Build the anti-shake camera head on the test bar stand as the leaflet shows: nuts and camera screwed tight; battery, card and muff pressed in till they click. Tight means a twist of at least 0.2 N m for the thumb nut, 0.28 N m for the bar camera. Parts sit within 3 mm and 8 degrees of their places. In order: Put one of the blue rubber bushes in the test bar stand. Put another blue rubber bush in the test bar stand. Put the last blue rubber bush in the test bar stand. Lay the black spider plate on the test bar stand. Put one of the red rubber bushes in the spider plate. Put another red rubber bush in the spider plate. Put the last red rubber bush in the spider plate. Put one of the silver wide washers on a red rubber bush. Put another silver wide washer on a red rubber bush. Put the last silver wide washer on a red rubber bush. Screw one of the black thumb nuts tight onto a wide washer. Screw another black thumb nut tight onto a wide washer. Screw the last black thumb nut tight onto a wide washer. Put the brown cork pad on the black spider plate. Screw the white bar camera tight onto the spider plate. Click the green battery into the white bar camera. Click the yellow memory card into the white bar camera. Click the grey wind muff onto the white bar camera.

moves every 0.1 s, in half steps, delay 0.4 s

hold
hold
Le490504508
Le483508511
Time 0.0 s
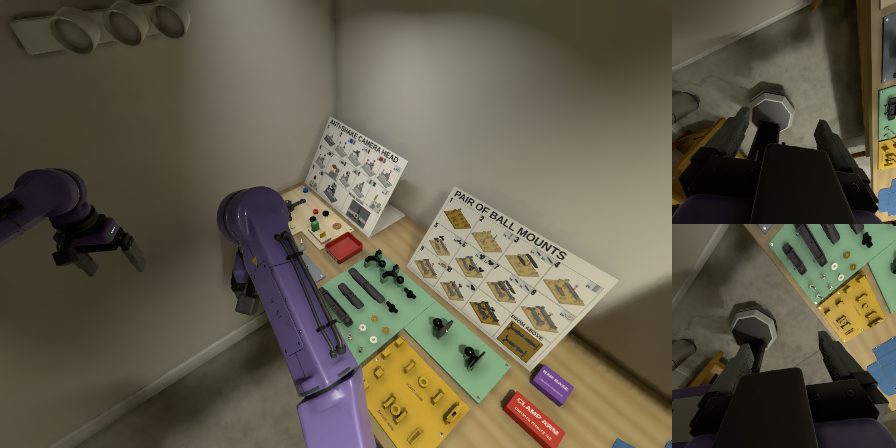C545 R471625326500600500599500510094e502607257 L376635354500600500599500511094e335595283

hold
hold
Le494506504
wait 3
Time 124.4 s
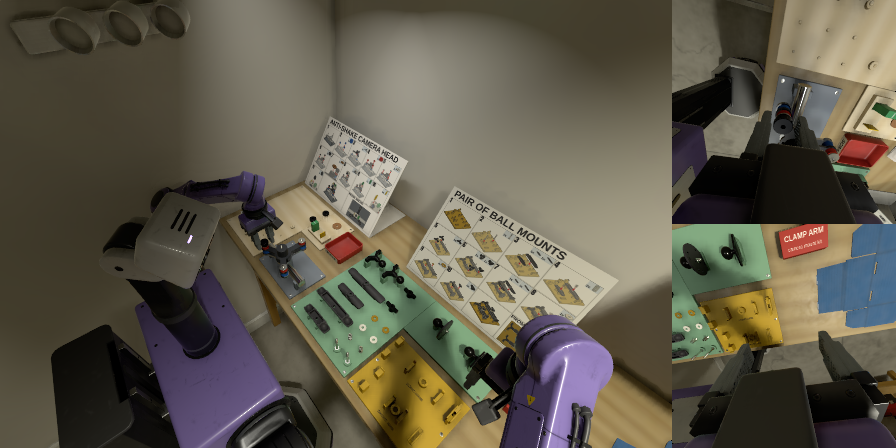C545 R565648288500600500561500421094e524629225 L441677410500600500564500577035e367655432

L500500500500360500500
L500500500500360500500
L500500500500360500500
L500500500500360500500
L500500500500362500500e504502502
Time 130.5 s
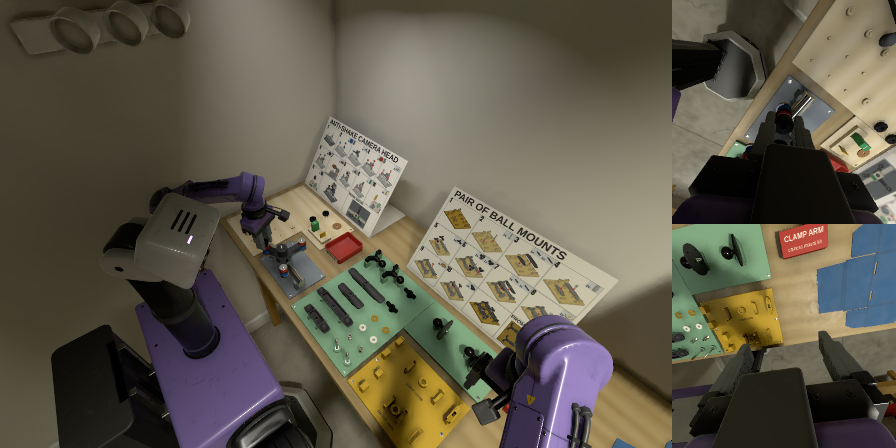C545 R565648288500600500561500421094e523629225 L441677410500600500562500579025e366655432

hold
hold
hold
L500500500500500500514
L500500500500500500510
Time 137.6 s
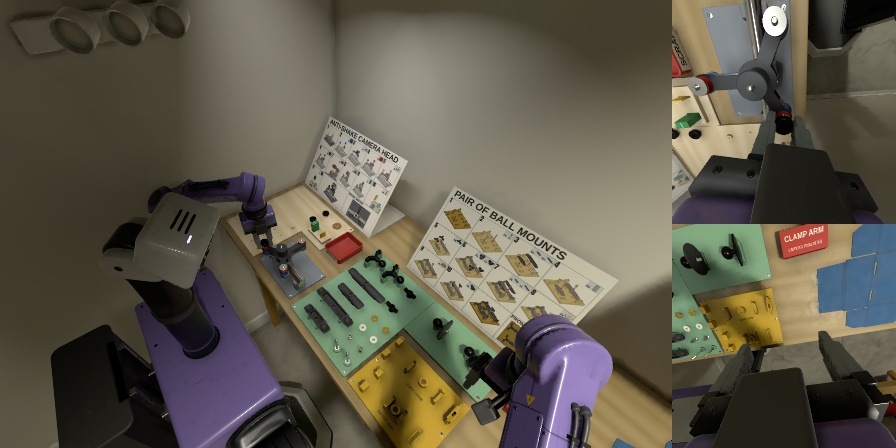C545 R565648288500600500561500421094e524629225 L441678410500600500405500468025e366653431

L502498500500560500500
L502498500500550498500
L502498500500536498500
L502498500500526500500
L502498500500522500500
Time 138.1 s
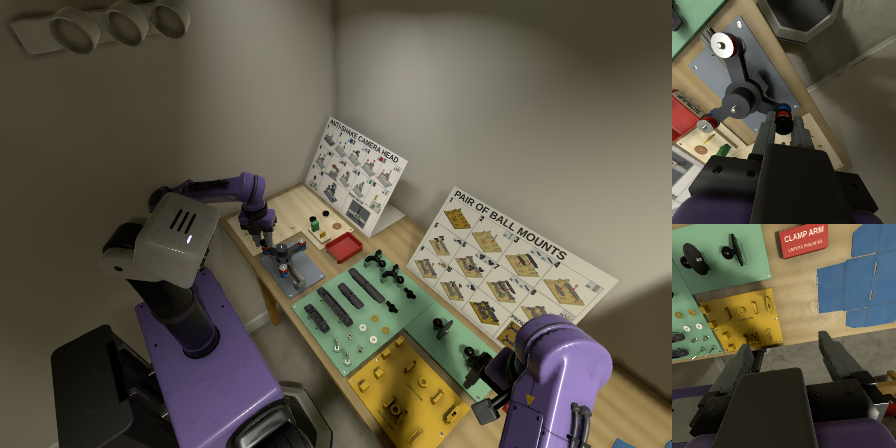C545 R565648288500600500561500421094e524629225 L441678410499600500401499516025e366653432

L502498500500522500500
L502498500500522500500
L500500500500498500500
hold
hold
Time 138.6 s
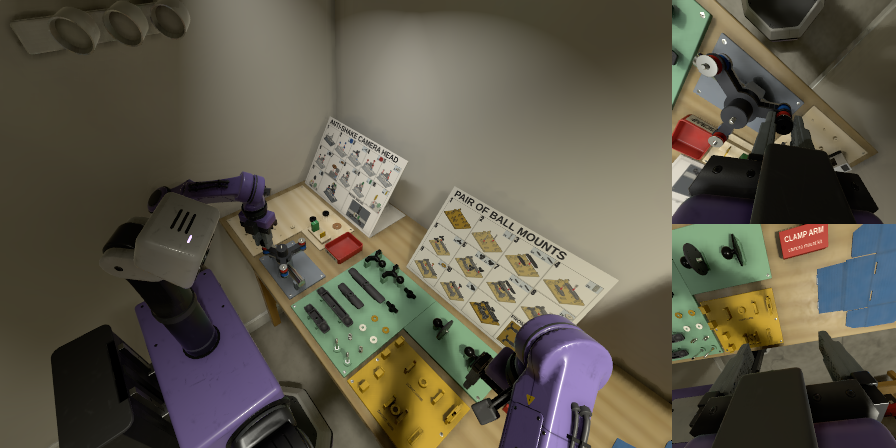C545 R565648288500600500561500421094e524629225 L441678410500600500409500541025e366653431

hold
hold
L500500498500520500500
L500500498500540500500
L500500498500540500500
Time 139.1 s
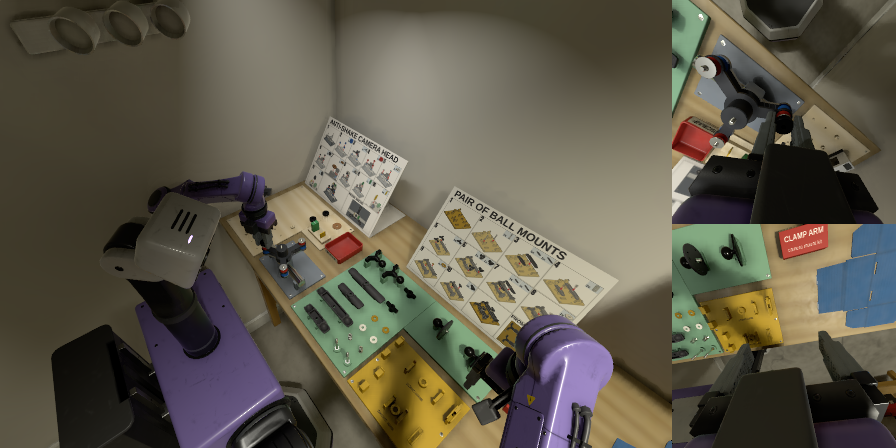C545 R565648288500600500561500421094e524629225 L441678410500600500408500540025e366653431

hold
hold
L502500500500504500500
hold
hold
L502500500500518500500
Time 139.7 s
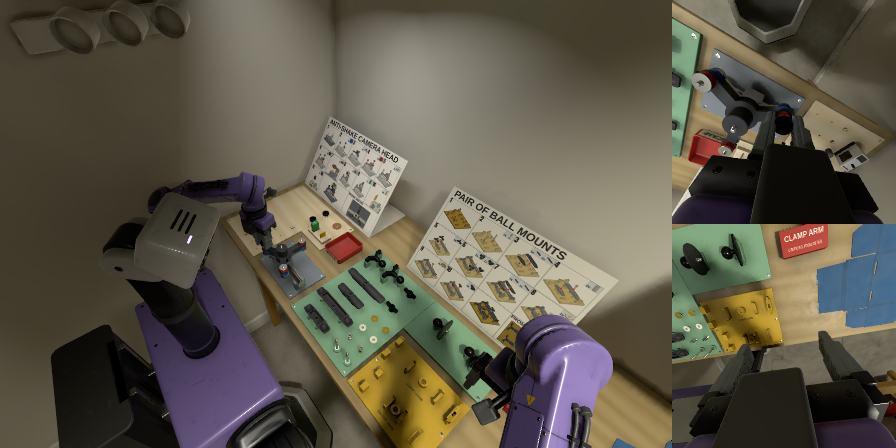C545 R565648288500600500561500421094e524629225 L441678410500600500417500556025e366653431

L502500500500534500500
L502500500500532500500
hold
hold
hold
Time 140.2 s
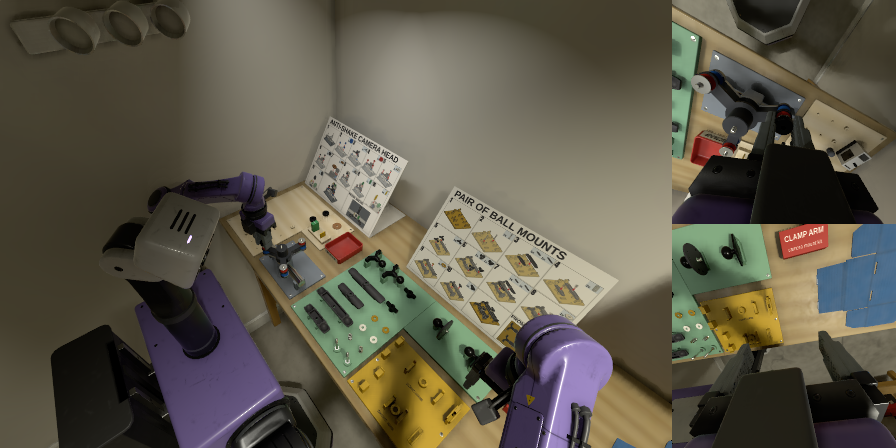C545 R565648288500600500561500421094e524629225 L441678410500600500421500561025e366653431

L500500498500506500500
L500500498500510500500
L500500498500514500500
L502500500500514500500
L502500500500514500500
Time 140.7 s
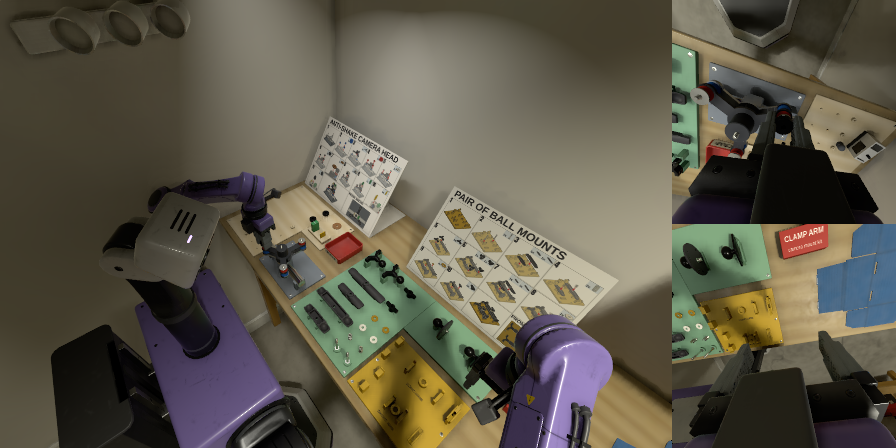C545 R565648288500600500561500421094e524629225 L441678410500600500428500569025e366653431

L502500500500514500500
L502500500500514500500
L502500498500512500500
L500500498500514500500
L500500498500514500500
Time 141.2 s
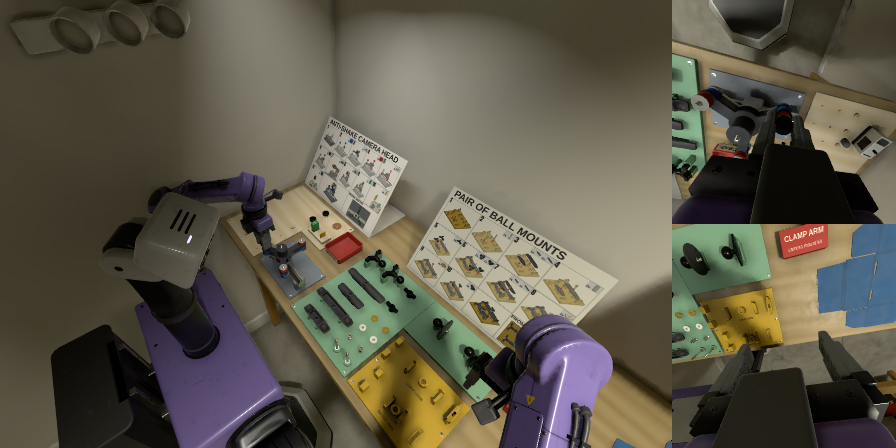C545 R565648288500600500561500421094e524629225 L441678410500600500434499575025e366653431

L500500500500512500500
L502500500500508500500
L502500500500506500500
L502500500500506500500
L502500500500506500500
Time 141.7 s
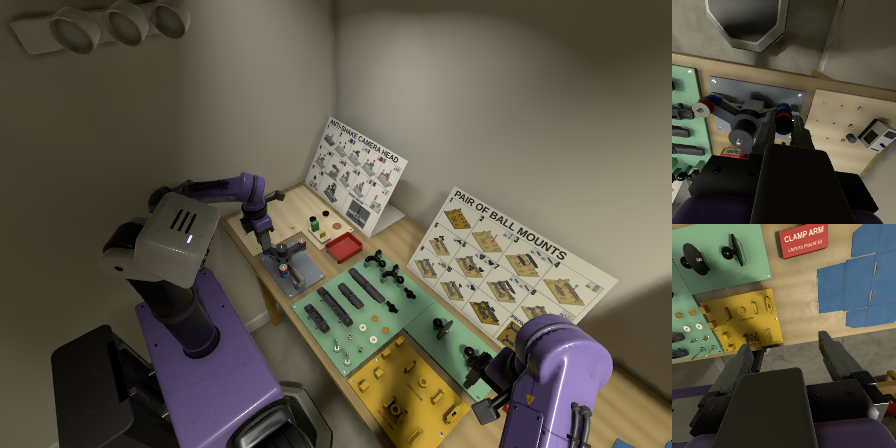C545 R565648288500600500561500421094e524629225 L441678410500600501442499581025e366653431

L502500500500506500500
L500500500500500500500
hold
hold
hold
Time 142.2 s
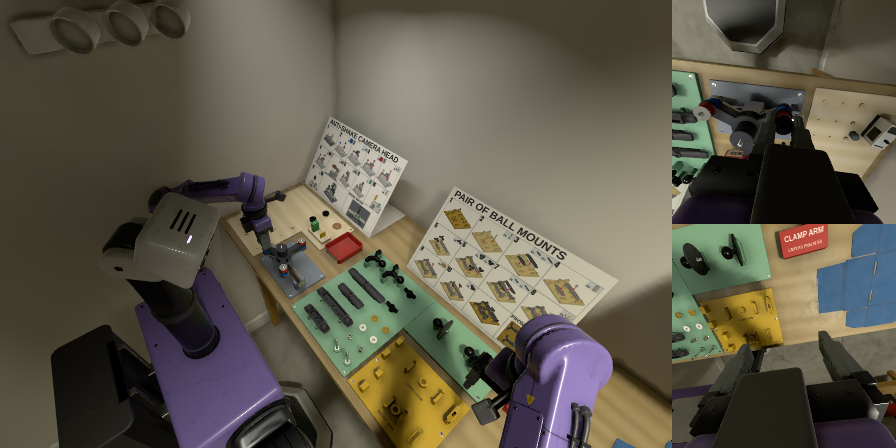C545 R565648288500600500561500421094e524629225 L441678410499600501445499584025e366653431

hold
L500500500500502500500
L500500500500506500500
L500500500500508500500
hold
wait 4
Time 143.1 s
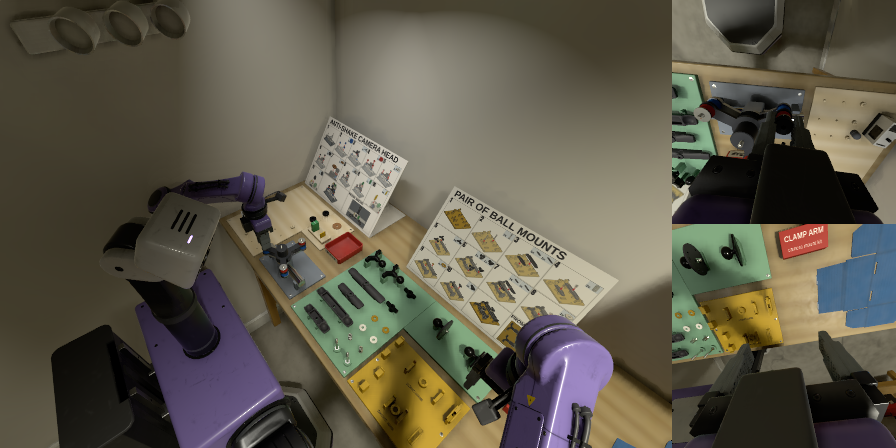C545 R565648288500600500561500421094e524629225 L441678410500600500447499585025e366654431

hold
L500502500
hold
hold
hold
L500502500500506500500
L500502500500508500500
L500502500500510500500
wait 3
L500502500500506500500
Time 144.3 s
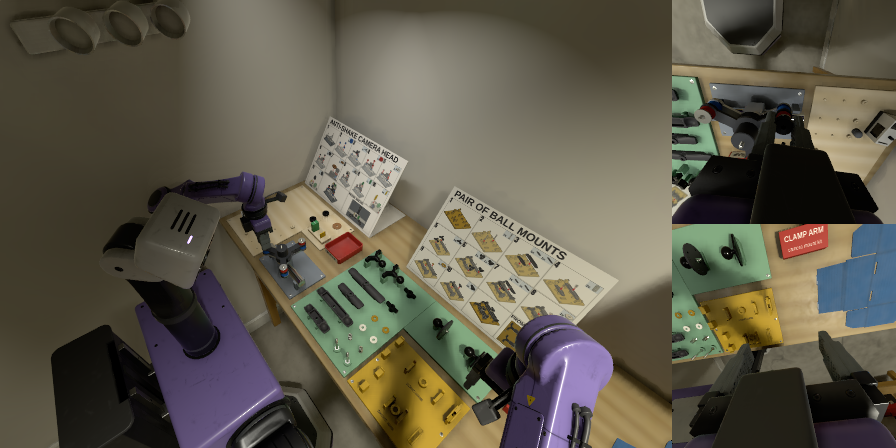C545 R565648288500600500561500421094e524629225 L441678410500600500449499586025e366654431

L500502500500510500500
hold
hold
hold
L500502500500502500514
L500502500500502500510
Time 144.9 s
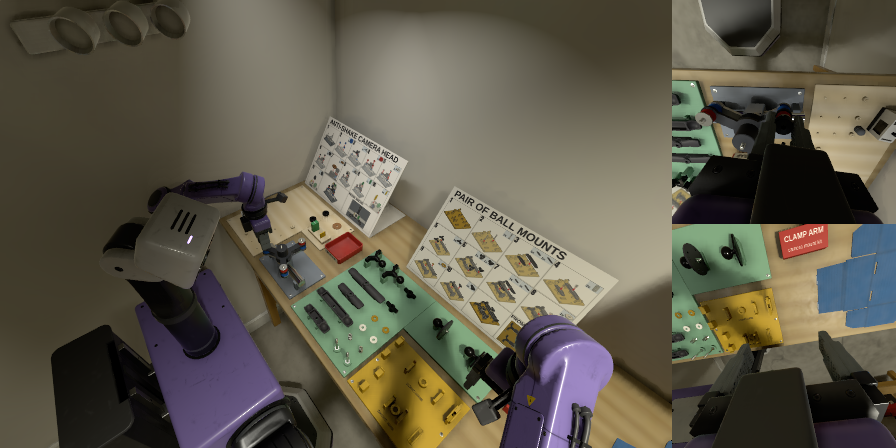C545 R565648288500600500561500421094e524629225 L441678410500600500453500588025e366654431

hold
hold
L500498500500492500500
L500500500500454500500
L500500500500410500500
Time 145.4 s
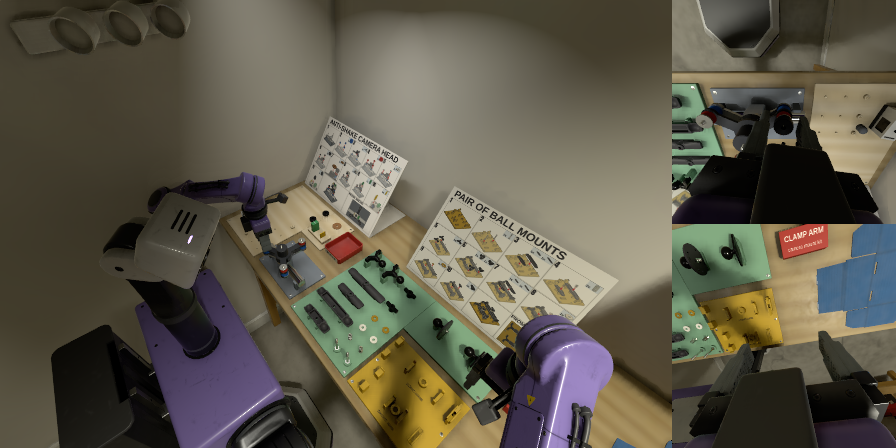C545 R565648288500600500561500421094e524629225 L441678410500600500455500589035e366654431

L500500498500376500500
L500500498500364500500
L500500500500360498500
L500500500500366498500
L500500500500398500500
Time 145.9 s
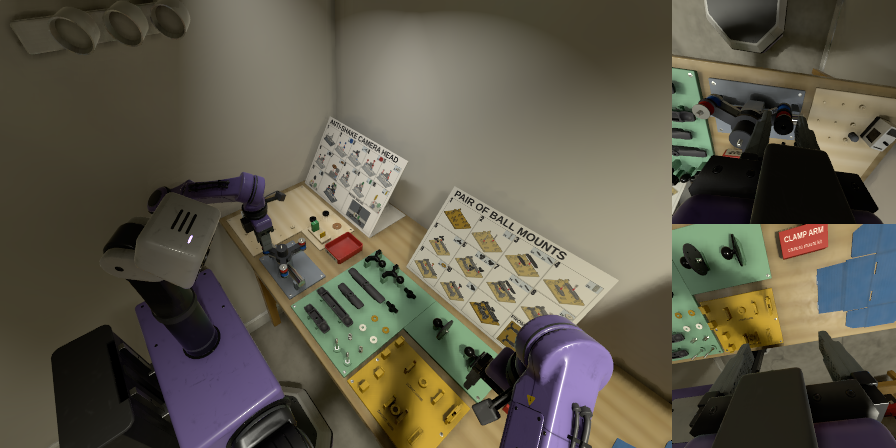C545 R565648288500600500561500421094e524629225 L441678410500600500436500577035e366653431

L500496500500436500500
L502472506500470500500
L509450514500482500500
L526448539500478500500
L543466566500468500500e541482516
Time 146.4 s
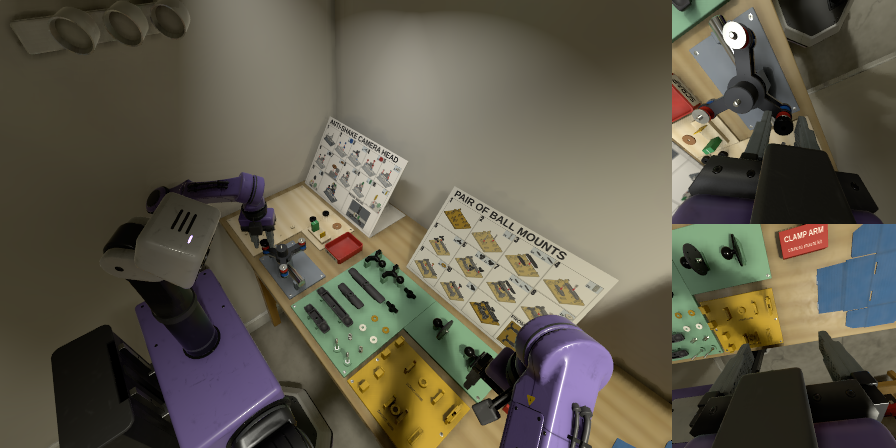C545 R565648288500600500561500421094e524629225 L441678410500600500401500486035e365653431

L554494585500460500500e541496518
L560516593500456500500
L560534595500454500500
L560544595500454500500
L560548595502452500500
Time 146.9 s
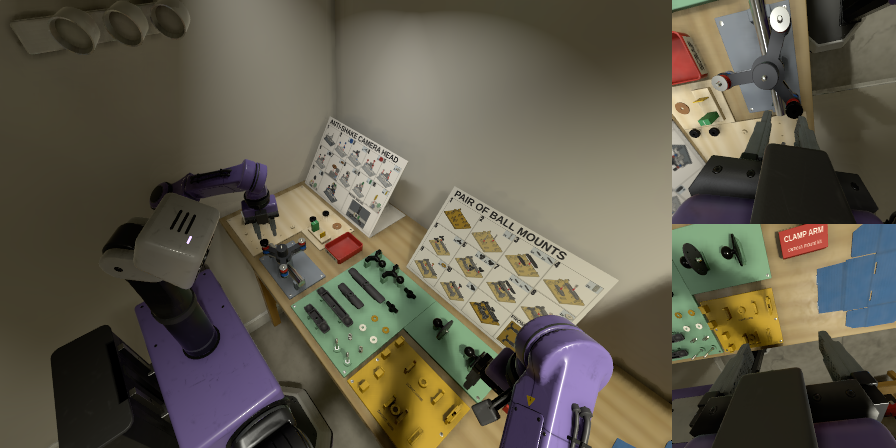C545 R565648288500600500561500421094e524629225 L444670415500600500405500469035e370649433

L560550595502454498500
L562550595502454498500
L562550595502454498500
L560552595502454498500e559514513
L556552591502456498500e558518511
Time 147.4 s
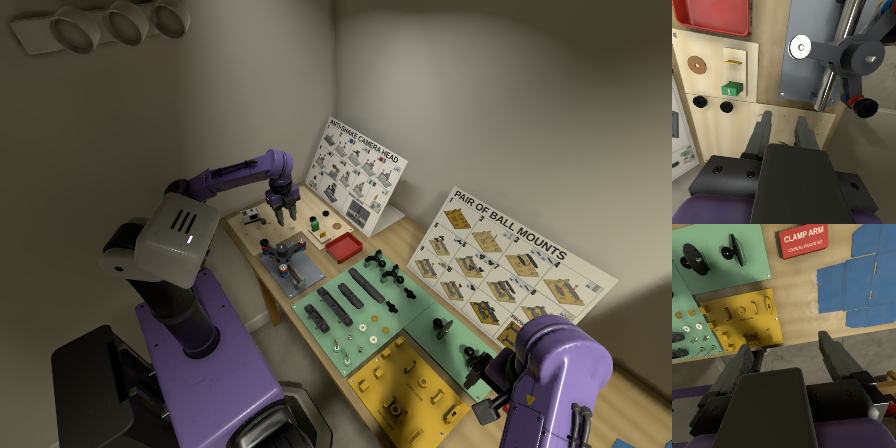C545 R565648288500600500561500421094e524629225 L459677437499600499423499436035e381650437

L543556568502466498500
L526556543502480498500
L511542519
L504522508
L500508502502498500500
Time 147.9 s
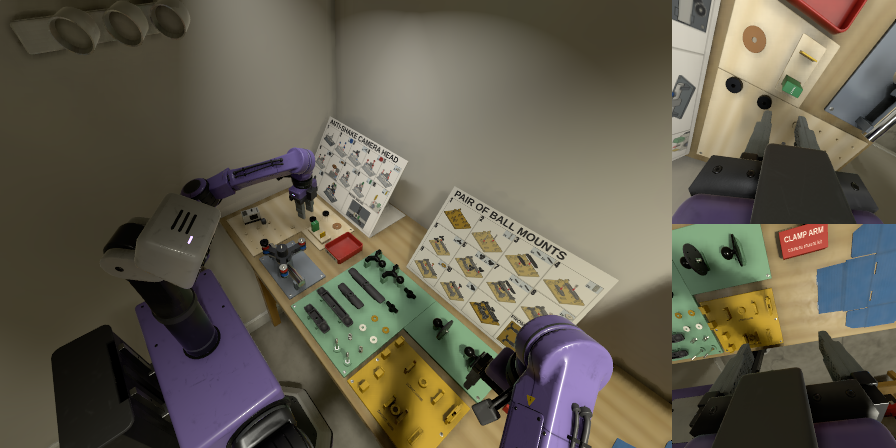C545 R565648288500600500561500421094e523630225 L470687455499600499446499416035e391652439

hold
hold
hold
L500498500
hold
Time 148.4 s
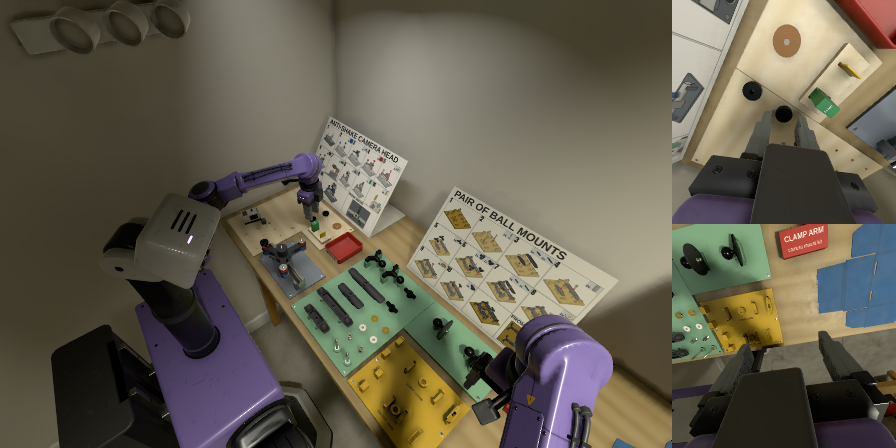C545 R565648288500600500561500421094e524629225 L474695461500600500454500411035e394654440

hold
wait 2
L500518498
L502534498500502498500
L500540498
L500532500
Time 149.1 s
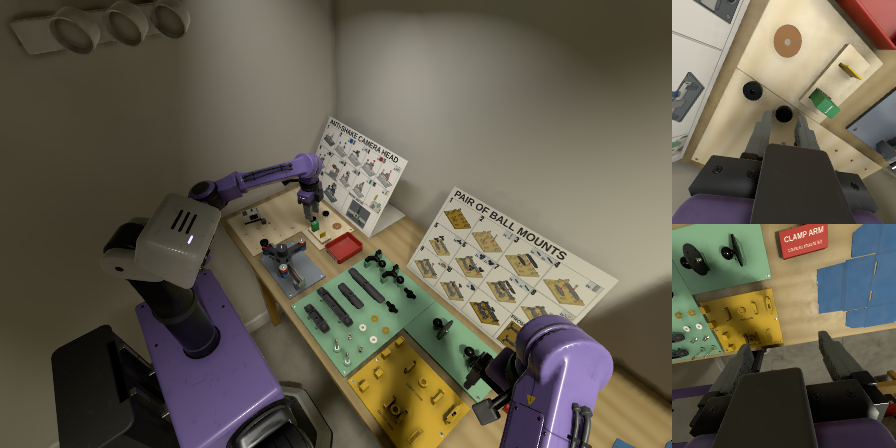C545 R565648288500600500561500421094e524629225 L474695461500600500455500411035e394654440

L500518500
L500508500
hold
hold
hold
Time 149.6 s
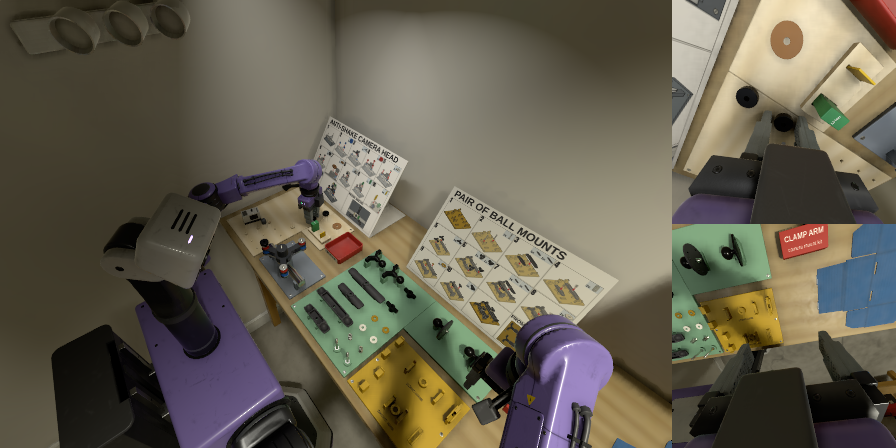C545 R565648288500600500561500421094e524629225 L474701461500600500454500411035e393656440

L500500500500500500486
hold
hold
hold
hold
L500500500500500500495
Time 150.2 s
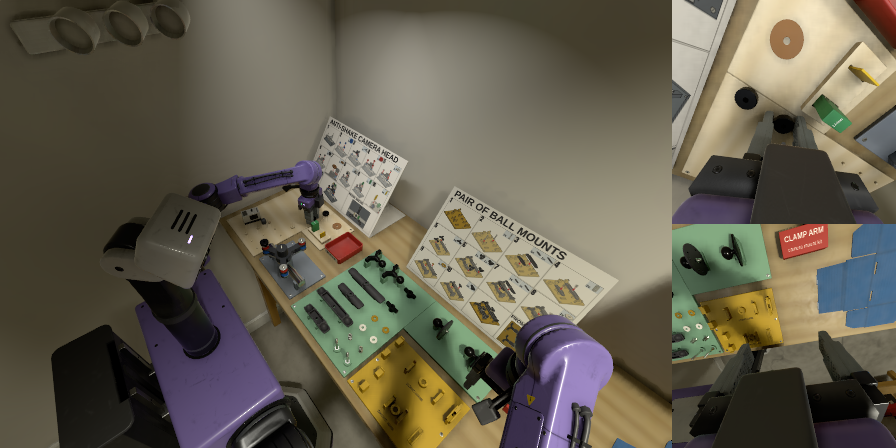C545 R565648288500600500561500421094e524629225 L474701461500600500454500411025e393656440

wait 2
L500472496500498500500
L498444490500496500500
L493416468500490500500e498472498
L487406443500480502500e488468495
L480414415500472502500
L477430397498464502500
L473442385498462502500
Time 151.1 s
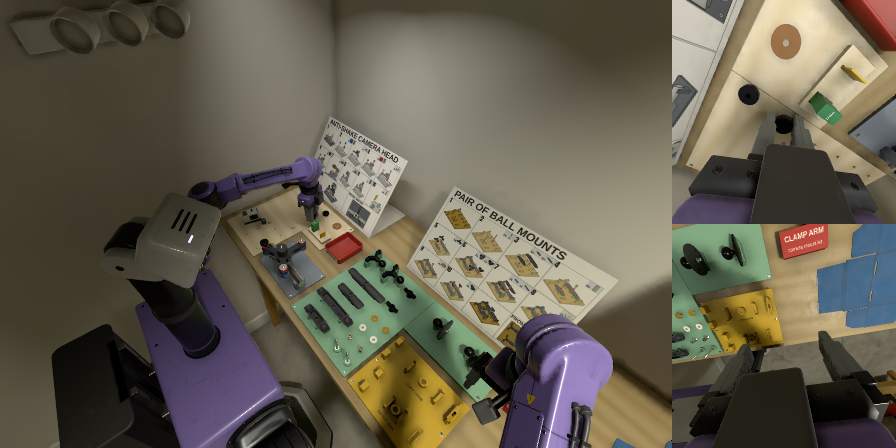C545 R565648288500600500561500421094e524629225 L474696460501600500455500410025e393655439

L473448381498460500500
L473450381498460500500
L474452379498458500500
L472454379498458502500e494464490
L472460377498456502500e498464490
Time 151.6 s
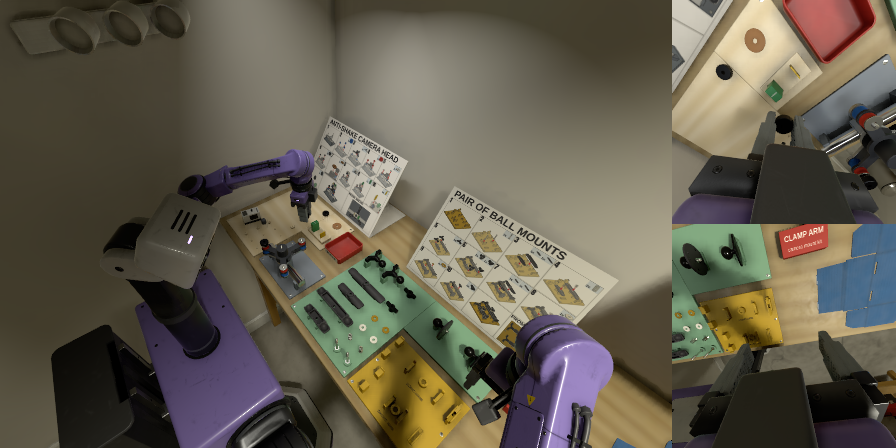C545 R565648288500600500561500421094e524629225 L469678438501600501480501402025e388646438

L472468375498456502500
L472478373498456502500
L472494371498456500500
L474510377498458500500
L478530405496468500500e512484497
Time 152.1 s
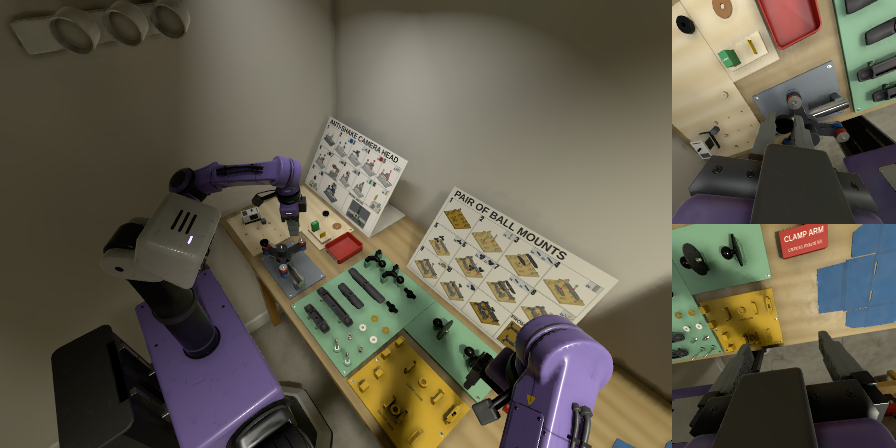C545 R565648288500600500561500421094e524629225 L463669412501600501511501401025e386638435

L485540439496480500500
L493534472496490500500
hold
L498506496
hold
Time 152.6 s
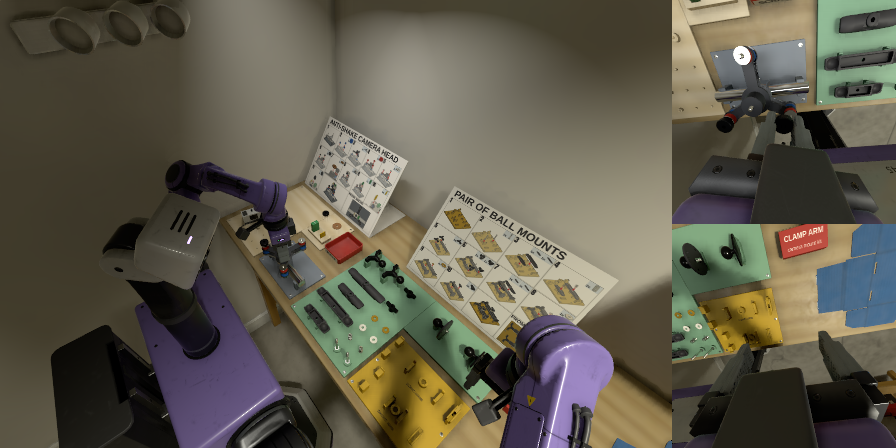C545 R565648288500600500561500421094e524629225 L458670390500600501536501407025e388631433

hold
hold
L500504502
L500510500
L500514500
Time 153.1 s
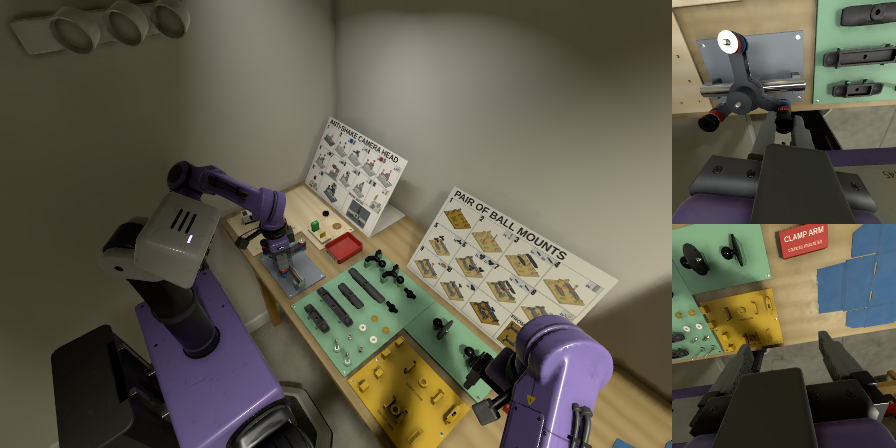C545 R565648288500600500561500421094e524629225 L458674388500600500539500408025e388632434

L500514500
L500512500
hold
hold
hold
L500502500500546500500
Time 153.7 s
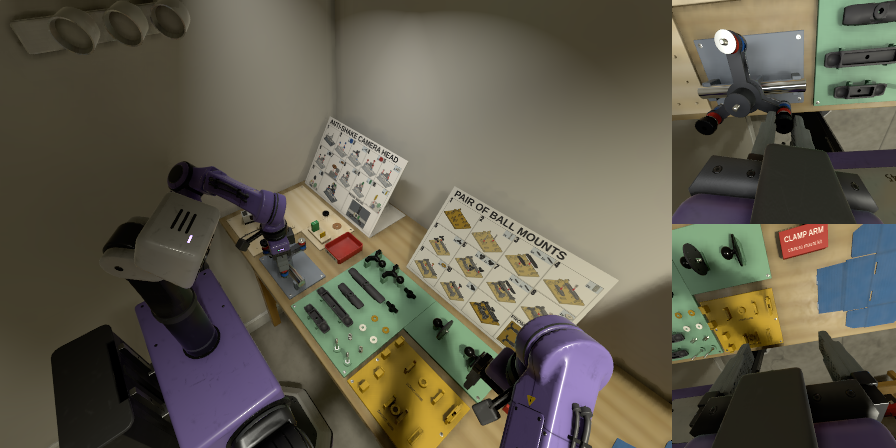C545 R565648288500600500561500421094e524629225 L458676388500600500539500408025e388633434

L500504500500592500500e512522509
L500504500500628500500
L500502500500638500500e519534513
L502502500500640500500
L502504500500642500500
